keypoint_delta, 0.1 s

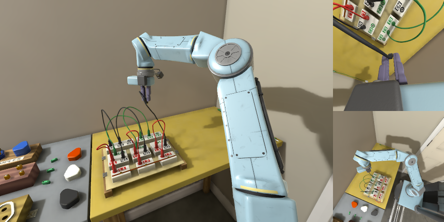R -88 206 599, -3 100 -9, -93 0 36, 10. Camera 426, -2 41 91, 100 4 0

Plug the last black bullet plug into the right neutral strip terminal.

R460511493483495471501495460
